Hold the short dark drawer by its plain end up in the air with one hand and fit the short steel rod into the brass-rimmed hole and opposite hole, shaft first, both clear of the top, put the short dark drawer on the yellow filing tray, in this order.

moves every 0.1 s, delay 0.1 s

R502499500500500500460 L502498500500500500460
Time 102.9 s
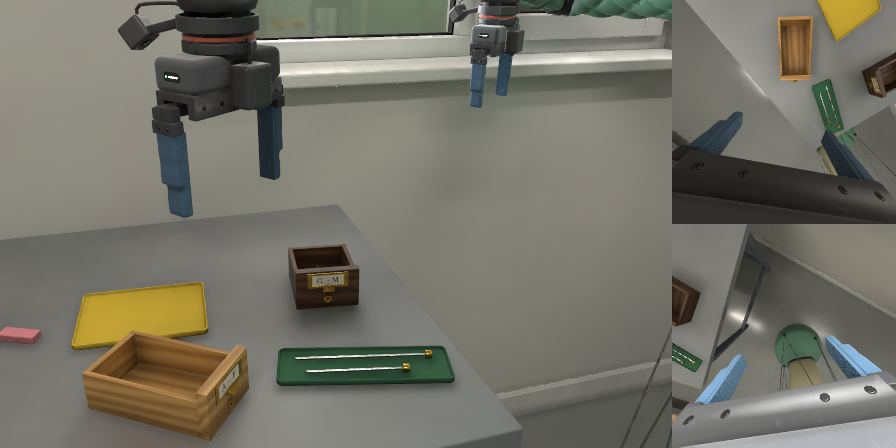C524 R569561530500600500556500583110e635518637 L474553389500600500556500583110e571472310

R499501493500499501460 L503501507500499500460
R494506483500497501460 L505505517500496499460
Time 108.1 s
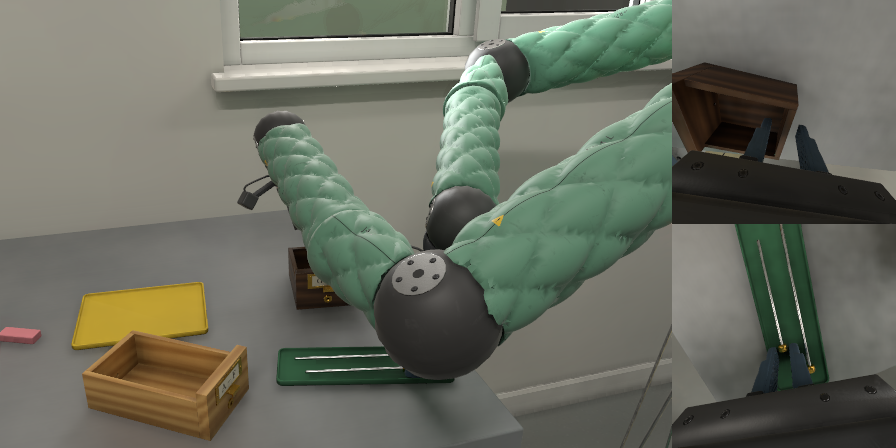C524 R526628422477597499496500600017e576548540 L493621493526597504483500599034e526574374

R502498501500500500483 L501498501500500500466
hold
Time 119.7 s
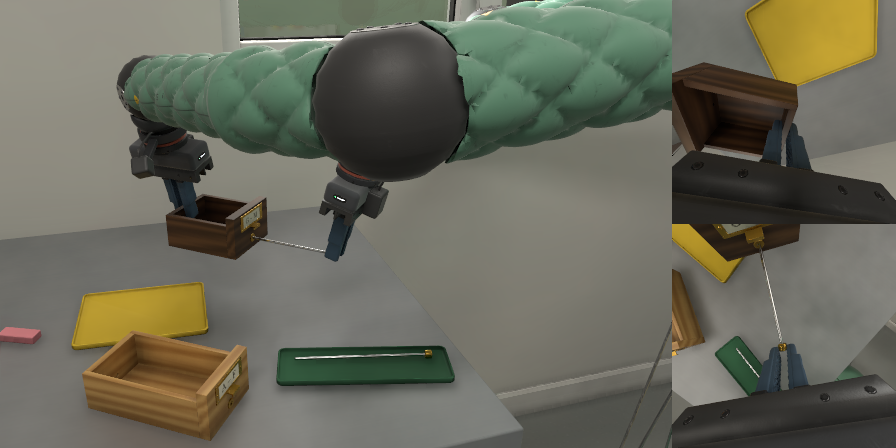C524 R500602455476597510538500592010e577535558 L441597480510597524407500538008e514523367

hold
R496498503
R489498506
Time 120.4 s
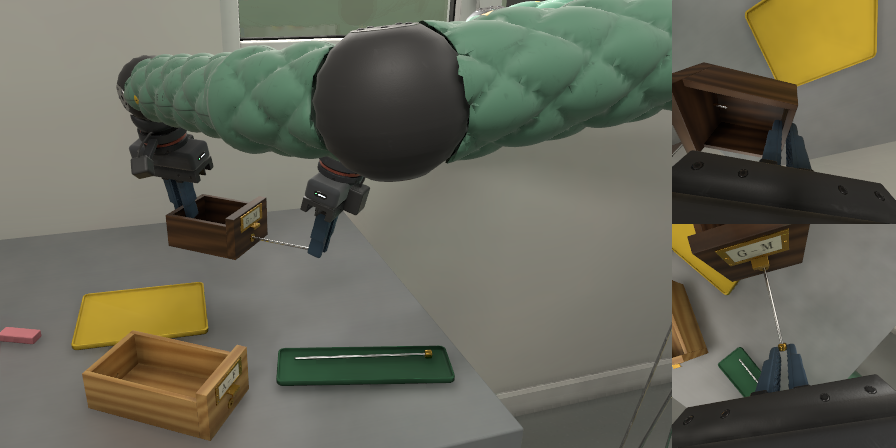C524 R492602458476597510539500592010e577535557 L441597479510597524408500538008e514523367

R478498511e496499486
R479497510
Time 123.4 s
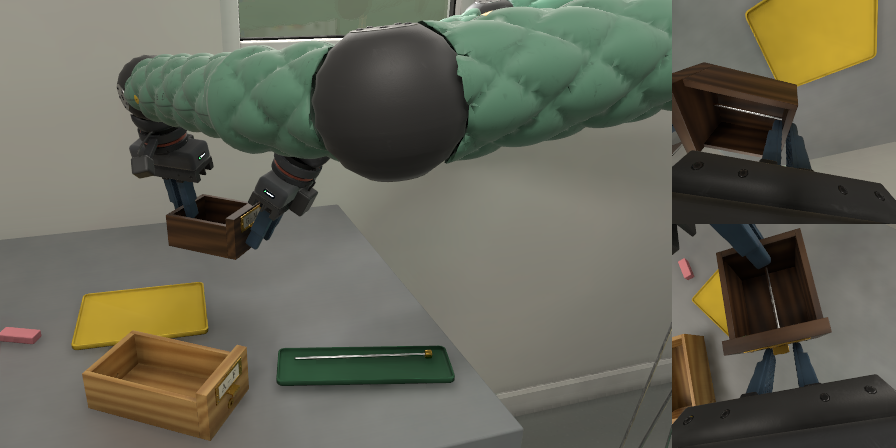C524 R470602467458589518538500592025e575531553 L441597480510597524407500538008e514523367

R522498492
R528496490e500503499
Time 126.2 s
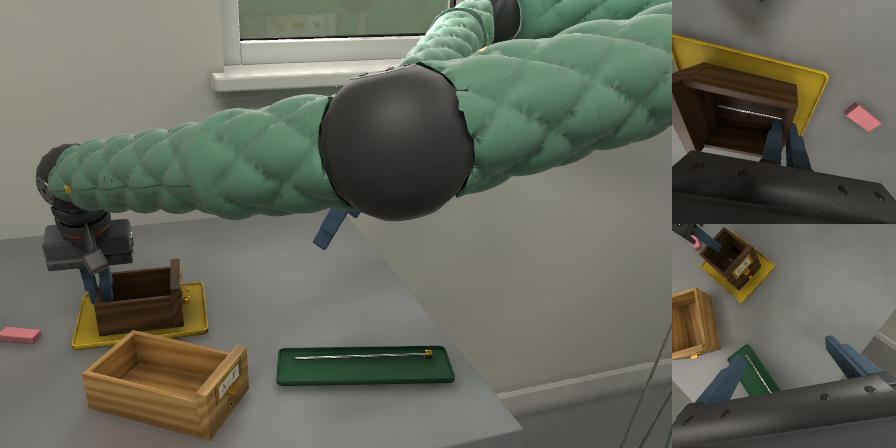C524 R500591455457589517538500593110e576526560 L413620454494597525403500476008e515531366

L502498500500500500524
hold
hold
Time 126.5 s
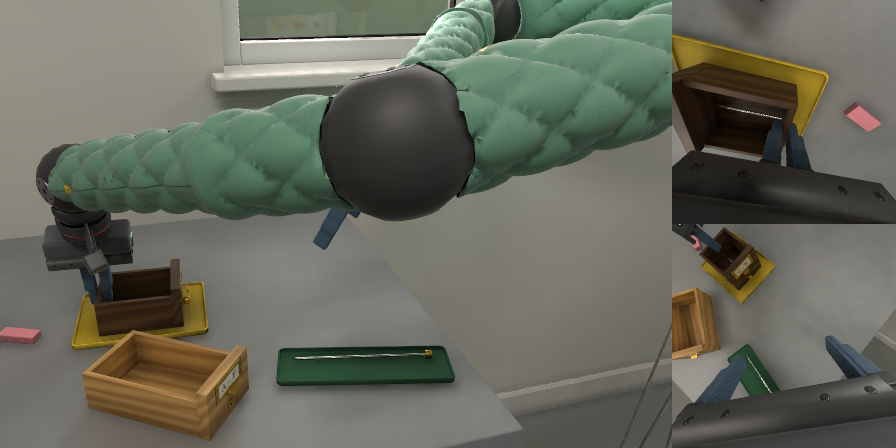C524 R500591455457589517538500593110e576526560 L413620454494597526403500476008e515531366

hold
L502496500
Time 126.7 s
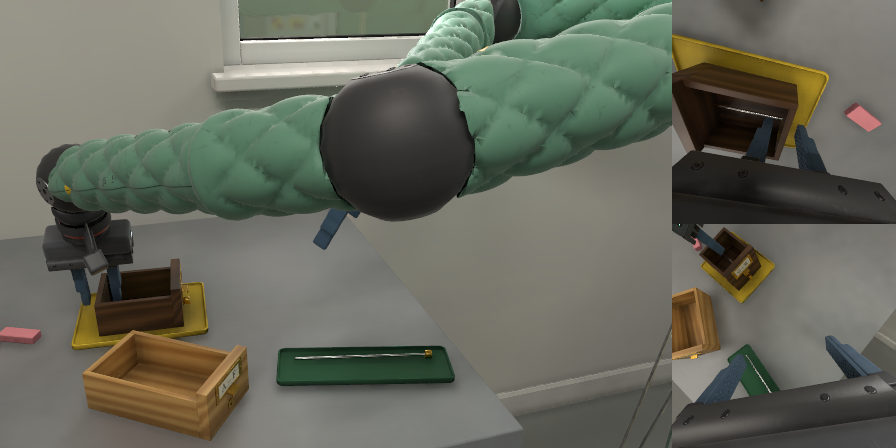C524 R500591455457589517538500592110e576526560 L413620454494597525403500476032e515531366

L502486501
L502475500
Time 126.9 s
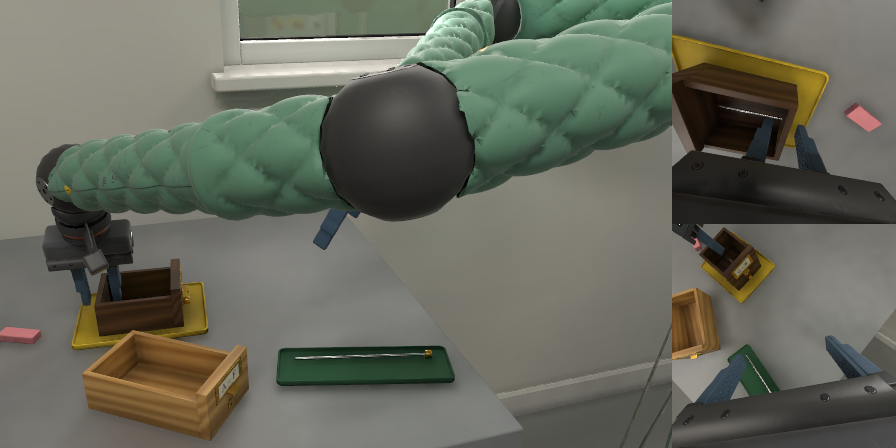C524 R500591455457589517538500593110e576526560 L413620453494597525403500476032e515531366

R502498500 L503466500
L506462499e499490501
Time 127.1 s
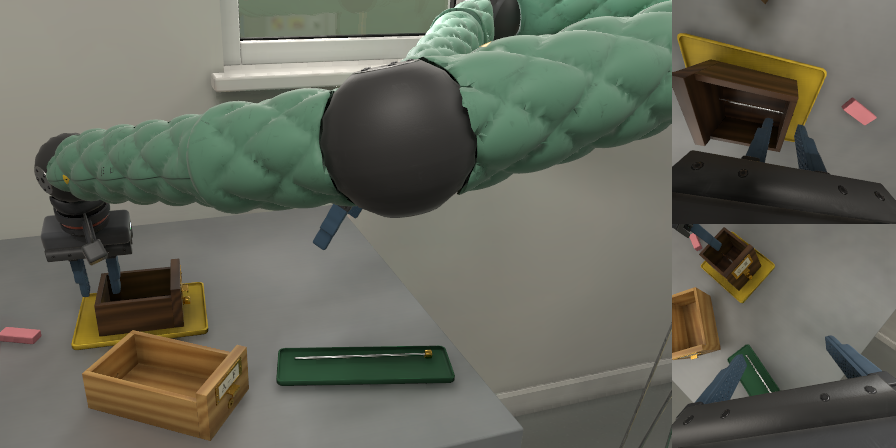C524 R500591455457589517538500593110e576526560 L413615454494597526403500476032e515529364

L515461499e501487495
L525462497500500500540
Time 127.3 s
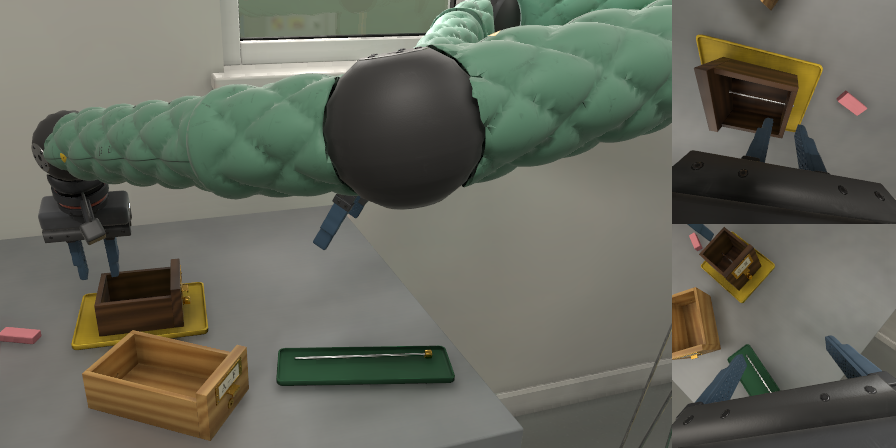C524 R500591455457589517538500593110e576526560 L414607453494596526403500476032e516526362

L532466496500500500540
L533468496500500500540
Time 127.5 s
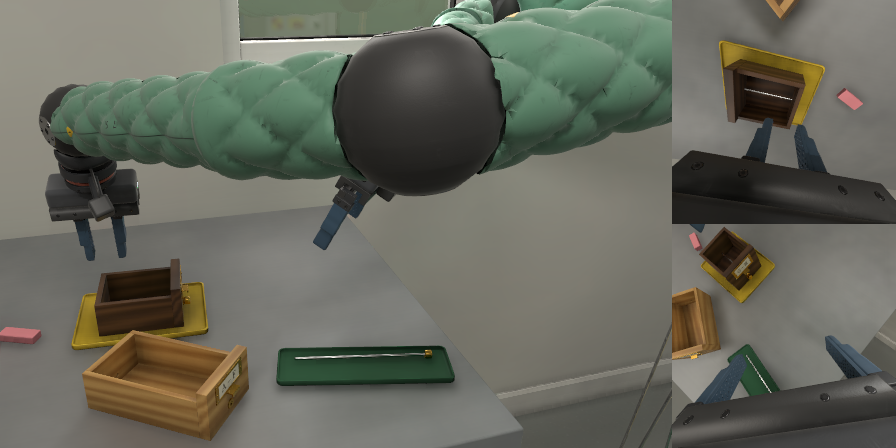C524 R500591455457589517538500593110e576526560 L419599453494597525403500476032e519522357

L527477497500500500540
L517485498500500500540
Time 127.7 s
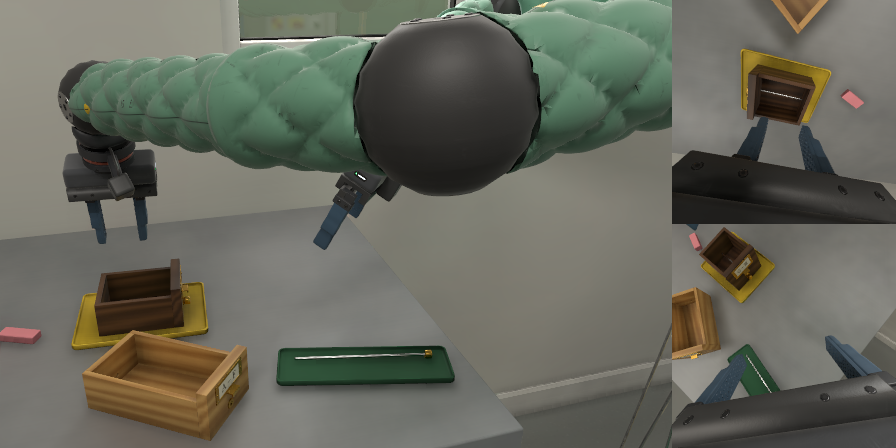C524 R500591455457589517538500592110e576526560 L426592452493596525403500476055e522520351

L509492500500500499537
hold
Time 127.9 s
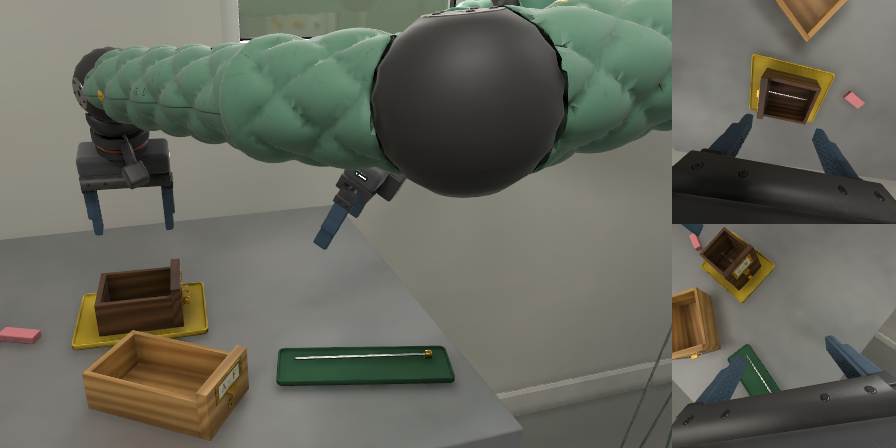C524 R501591455457589517538500592110e576526560 L430589451493596525403499476094e523519348

hold
hold
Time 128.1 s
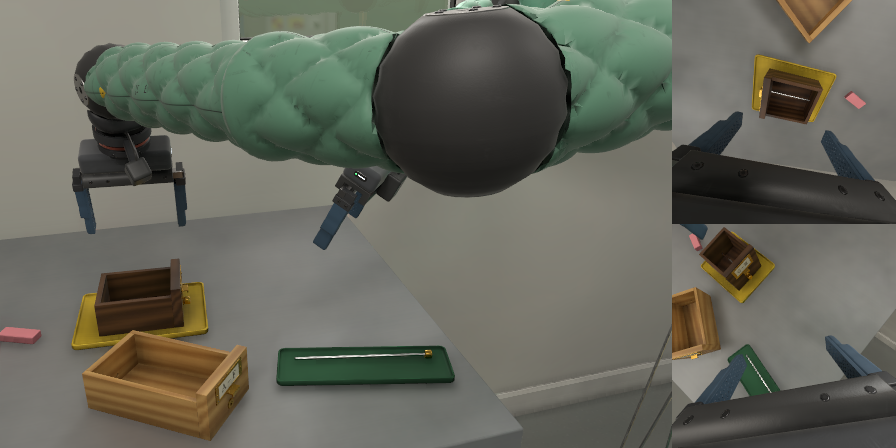C524 R500591455457589517538500592110e576526560 L430589451494596525403500476110e524519348

hold
L502497500
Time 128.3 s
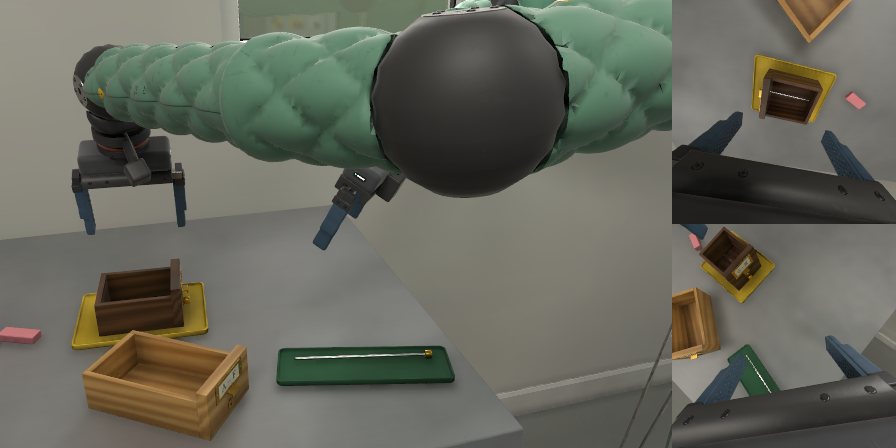C524 R500591455457589517538500593110e576526560 L430589451494597525403500476110e524519348

hold
hold
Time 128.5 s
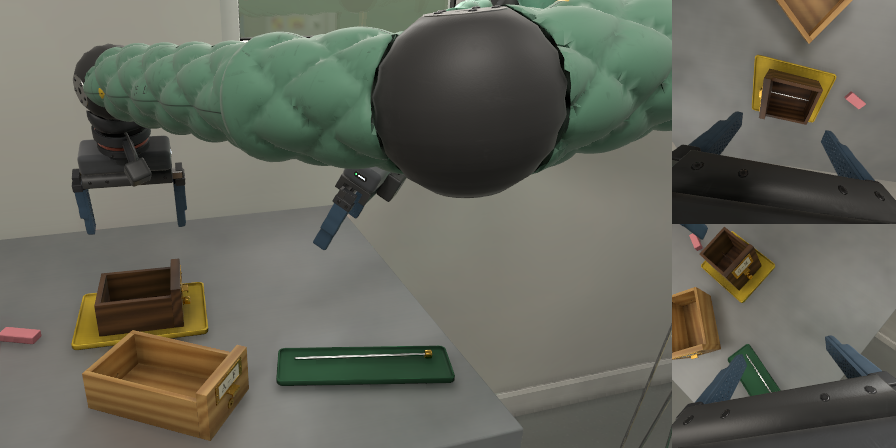C524 R500591455457589517538500593110e576526560 L430589451494596526403500476110e524519348

hold
hold
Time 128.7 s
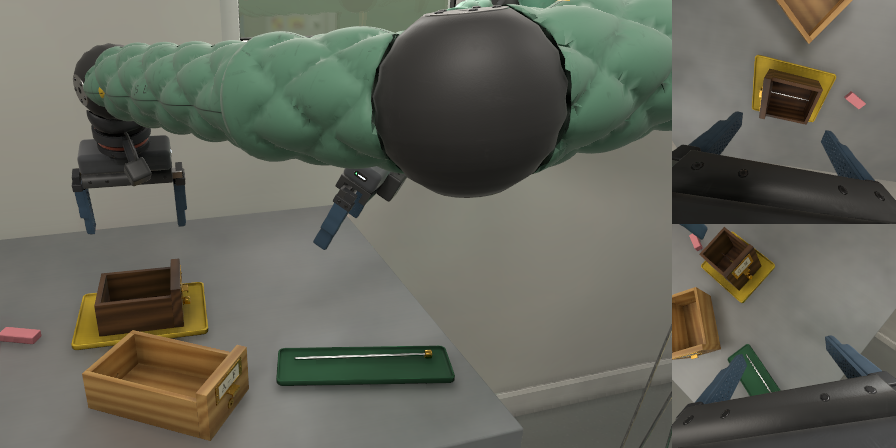C524 R500591455457589517538500593110e576526560 L430589451494596526403500476110e524519348

hold
hold
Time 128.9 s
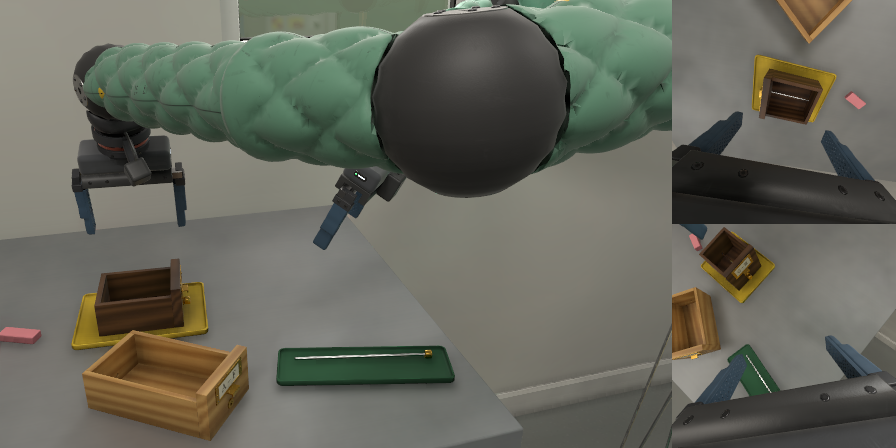C524 R500591455457589517538500592110e576526560 L430589451494596526403500476110e524519348

hold
hold
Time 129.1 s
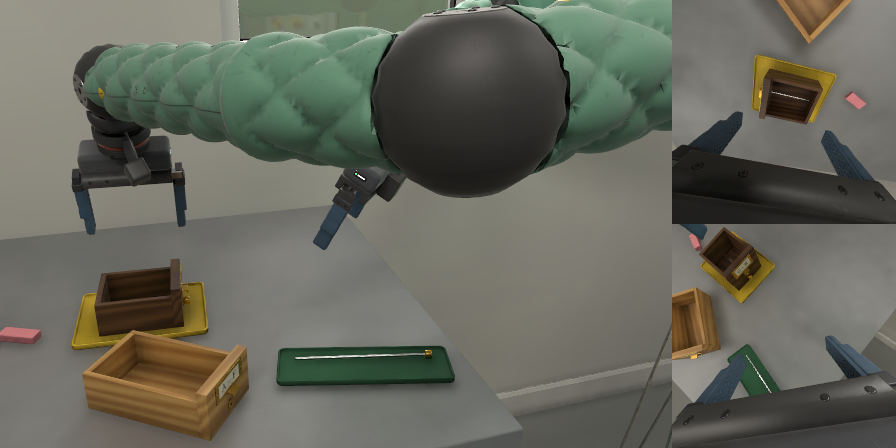C524 R500591455457589517538500592110e576526560 L430589451494596526403500476110e524519348

done
